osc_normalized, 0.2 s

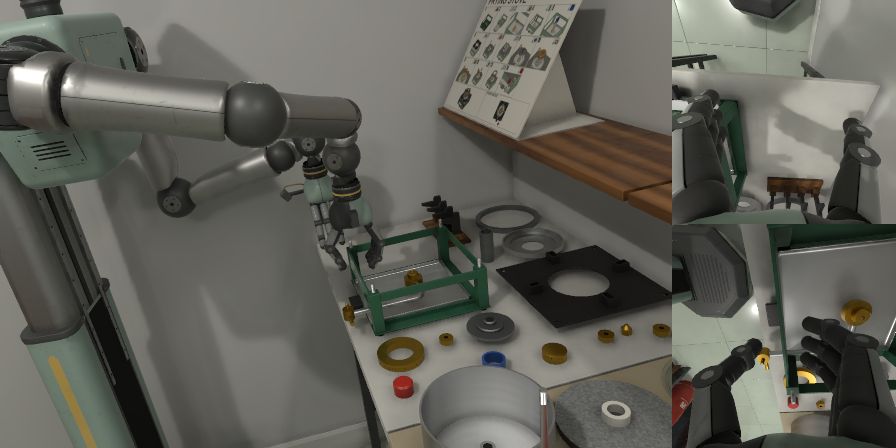R 525 6 923, -1 -1 -100, 99 13 -1, 44, tips 0 -35 145, 23 29 146, 0 27 146, -23 26 146. L 462 218 915, 1 0 -100, -14 99 0, 126, tips 0 79 143, 23 -76 145, 0 -77 145, -23 -76 145. Base. Camera 526 -1035 1448, -3 92 -38, 99 -4 -17

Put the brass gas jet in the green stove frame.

[0.000, -0.002, 0.029, 0.000, 0.000, 0.000, 0.22, 0.000, 0.000, 0.000, 0.000, 0.000, 0.000, 0.000, 0.006, 0.002, 0.000, 0.006, 0.002, 0.000, 0.000, 0.000, 0.000, 0.000, 0.000, -1.00, 0.000, 0.000, 0.000, 0.000, 0.000, 0.000, 0.000, 0.000, 0.000, 0.000, 0.000, 0.000, 0.002, 0.000, 0.000]
